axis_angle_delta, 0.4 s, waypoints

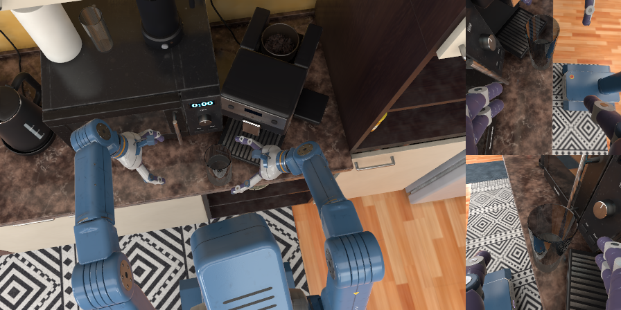R 526 -44 196, 26 72 -64, 96 -29 6, 126, tips 0 -75 146, 12 74 147, -12 74 147. L 556 171 263, -2 -50 -87, -100 2 1, 100, tips 0 59 146, 12 -58 146, -12 -58 147. Camera 169 38 1406, 30 -5 -95, -16 -99 0

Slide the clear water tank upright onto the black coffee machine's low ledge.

right position: 2.1 1.2 -1.0; gripper: 10.7; thumb: 0.0 1.3 0.0; index: 0.0 -1.2 0.0; middle: 0.0 -1.2 0.0
left position: 0.0 0.0 0.0; gripper: 10.1; thumb: 0.0 0.0 0.0; index: 0.0 0.0 0.0; middle: 0.0 0.0 0.0
